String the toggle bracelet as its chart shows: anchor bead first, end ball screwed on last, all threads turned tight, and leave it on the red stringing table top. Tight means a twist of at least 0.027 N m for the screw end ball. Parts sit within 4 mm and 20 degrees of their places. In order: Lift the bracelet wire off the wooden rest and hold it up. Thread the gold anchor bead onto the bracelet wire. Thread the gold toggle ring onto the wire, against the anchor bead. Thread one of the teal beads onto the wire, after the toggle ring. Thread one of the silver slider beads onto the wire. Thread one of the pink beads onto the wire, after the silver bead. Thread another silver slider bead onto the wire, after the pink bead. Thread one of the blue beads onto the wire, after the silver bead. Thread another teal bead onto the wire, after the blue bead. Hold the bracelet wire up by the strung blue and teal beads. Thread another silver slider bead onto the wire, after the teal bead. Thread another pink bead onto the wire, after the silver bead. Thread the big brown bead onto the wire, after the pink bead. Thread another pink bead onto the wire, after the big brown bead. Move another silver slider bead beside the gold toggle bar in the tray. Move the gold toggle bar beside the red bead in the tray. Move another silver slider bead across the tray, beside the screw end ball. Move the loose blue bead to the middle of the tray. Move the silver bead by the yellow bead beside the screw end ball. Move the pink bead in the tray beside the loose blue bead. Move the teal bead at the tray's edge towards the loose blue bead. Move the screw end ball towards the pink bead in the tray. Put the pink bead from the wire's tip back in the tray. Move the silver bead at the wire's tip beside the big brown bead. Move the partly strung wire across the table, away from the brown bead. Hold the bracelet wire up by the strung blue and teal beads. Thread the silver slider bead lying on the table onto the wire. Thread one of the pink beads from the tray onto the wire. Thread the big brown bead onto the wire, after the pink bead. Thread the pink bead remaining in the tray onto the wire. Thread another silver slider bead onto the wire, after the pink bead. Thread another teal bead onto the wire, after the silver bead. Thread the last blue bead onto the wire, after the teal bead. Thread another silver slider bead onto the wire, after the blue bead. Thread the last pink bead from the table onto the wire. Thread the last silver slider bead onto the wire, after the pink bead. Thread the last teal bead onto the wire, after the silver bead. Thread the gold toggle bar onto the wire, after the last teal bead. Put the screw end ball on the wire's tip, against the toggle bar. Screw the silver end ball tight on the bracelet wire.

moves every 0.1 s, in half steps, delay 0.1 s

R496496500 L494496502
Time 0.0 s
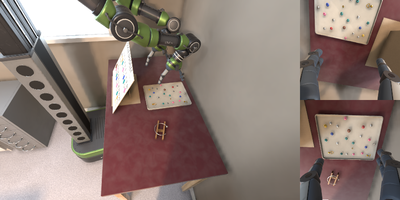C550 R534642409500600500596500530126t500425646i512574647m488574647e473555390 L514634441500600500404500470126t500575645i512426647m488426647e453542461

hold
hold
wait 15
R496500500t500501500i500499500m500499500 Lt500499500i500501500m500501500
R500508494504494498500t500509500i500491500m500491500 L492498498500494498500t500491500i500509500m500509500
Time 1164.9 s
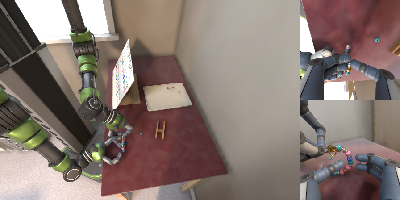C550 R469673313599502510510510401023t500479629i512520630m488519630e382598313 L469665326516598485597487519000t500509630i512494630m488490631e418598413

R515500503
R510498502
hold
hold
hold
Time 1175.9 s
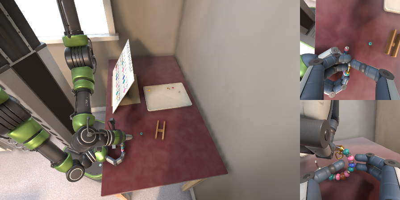C550 R472674313599505511511505401021t500480629i512518631m488519630e383598313 L469664322512593534598483511000t500509630i512494630m488490631e426589381

R492494499502504496500 L491500515470494491500
R492494499502504496500 L493502513470494491500
R493494498502506496500 L493502513470494491500
L494502512477496493500
R496496501 L495502509482498494500
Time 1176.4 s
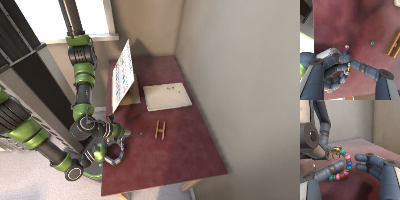C550 R471673312600502508508506401021t500480629i512518630m488519630e382598314 L468664324516597517597481518000t500509630i512494630m488490631e423593392

hold
hold
L500500503497500500500t500499499m500504497
hold
hold
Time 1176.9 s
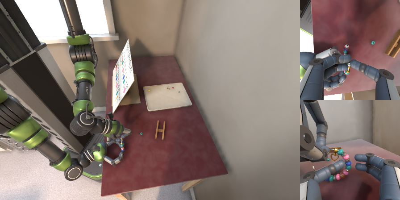C550 R471673312600501507507506400021t500480629i512518630m488519630e382598314 L468664325518598511596480519000t500509630i512494630m488490631e421595397

L498500501
hold
hold
hold
hold
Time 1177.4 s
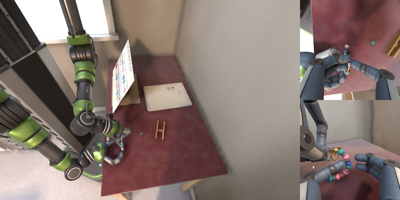C550 R471673312600501507507506400021t500480629i512518630m488519630e382598314 L468664325518598511596480520000t500509629i512494630m488490631e421595397

R501500504499498498500
R501500507499496498500 L498500504497500500500
R502500512497492500500 L498500507493500498500
R502500512497492500500 L498500510490500498500
R500500513497492500500 L497500512488500497500
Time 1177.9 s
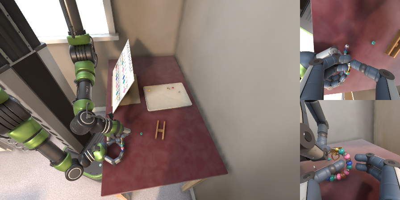C550 R471673313600501509509506401021t500480629i512518630m488519630e383598313 L468664325518598509596480520000t500509629i512494630m488490631e421595398

R500500513498492501500 L497500512486500498500
R500500510498492501500 L497500512486500498500
R500498510 L498500510488500497500
L498500510
hold
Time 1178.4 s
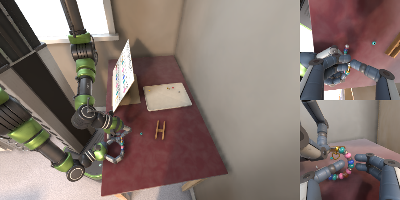C550 R471673315599501514514505401021t500480629i512518630m488519630e384598313 L467664326520598501596481522000t500509629i512494630m488490631e420596404

L498500504497500500500
R498500501
hold
hold
hold
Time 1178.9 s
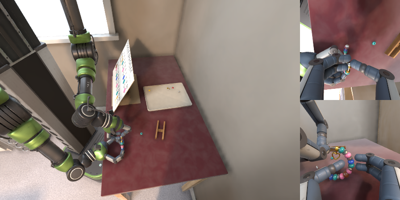C550 R471673315599502515514505401021t500480629i512518630m488519630e384598313 L467665327520598499596481522000t500509629i512494630m488490631e420597406

R500500500
R500502500t500504500i500496500m500496500
Rt500505500i500495500m500495500
Rt500505500i500495500
Rt500505500i500495500m500495500
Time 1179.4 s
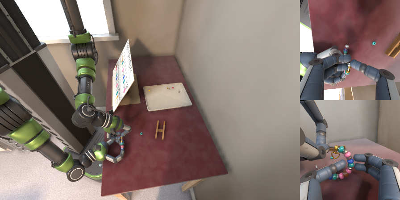C550 R471674315599502515514505401014t500484629i512515631m488515630e384598312 L467665327520598499596481522000t500509629i512494630m488490631e420597406

Rt500505500i500495500m500495500
Rt500505500i500495500m500495500
Rt500501499i500499499m500500499
Rt500502498i500499498m500500499
hold
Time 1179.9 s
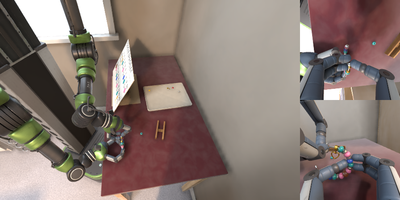C550 R471674315599502515514505401008t500487630i512512631m488512631e385598312 L467665327520598499596481522000t500509629i512494630m488490631e420597406

hold
Rt500501499
hold
hold
L498500501503500500500
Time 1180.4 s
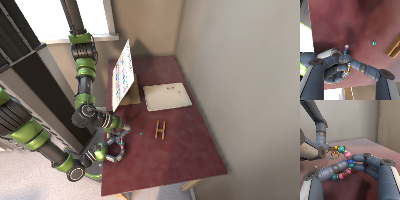C550 R471674315599502514514505401008t500487629i512512630m488513630e385598312 L467665327520598499596481522000t500509629i512494630m488490631e420597406

L499498498506500501500
L500498497511500501500
L501498494517500502500
L501498494521500504500
L501496492524500504500
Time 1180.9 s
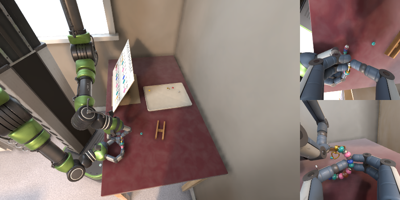C550 R471674315599502514514505401008t500487629i512513630m488513630e385598312 L467664326519598505596480521000t500509629i512494630m488490631e420596403

L499498493524500504500
L501496492524500504500
L499498493521500504500
L501498494518500503500
L499498496514500504500
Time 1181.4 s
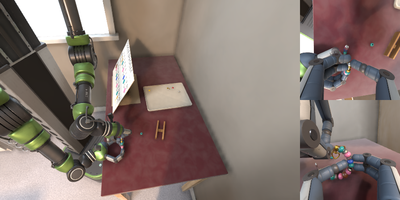C550 R471674315599502515514505401008t500487629i512513630m488513631e385598312 L468664325517597519596480518000t500509629i512494630m488490631e422594393

L499498498510500502500
hold
hold
hold
hold
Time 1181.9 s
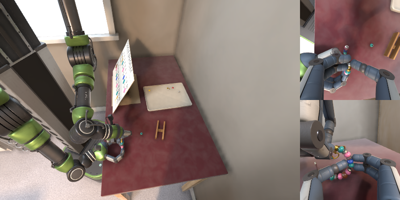C550 R471674315599502515514505401008t500487629i512513630m488513631e385598312 L468664325515596525597480516000t500509629i512494630m488490631e423592389

hold
hold
hold
hold
Rt500501500i500498500m500498499
